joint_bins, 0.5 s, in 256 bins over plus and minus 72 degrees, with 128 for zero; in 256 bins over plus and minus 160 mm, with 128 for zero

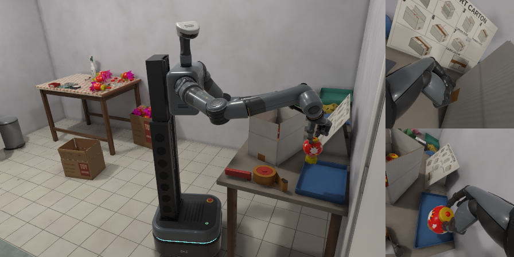R joints 54 69 -33 69 102 -75 -33, 661 -409 261, -5 8 -100, 76 65 2, 22, tips 15 19 123, 26 69 125, 6 45 64, -14 42 57. L joints 29 17 -4 75 70 -67 25, 662 103 94, -21 -88 -43, -97 12 23, 0, tips 23 -44 81, 24 -47 124, 6 -44 75, -13 -41 67. Torso joints 635. Base. Camera 325 -1570 820, -15 90 -40, 99 14 -5

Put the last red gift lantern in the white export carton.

132 134 130 158 132 124 149 16 129 128 127 128 128 128 128 128 128 128 128 128 128 128 128 128 128 128 128 0 128 128 128 128 128 128 128 128 128 128 128 128 128 128 128 128
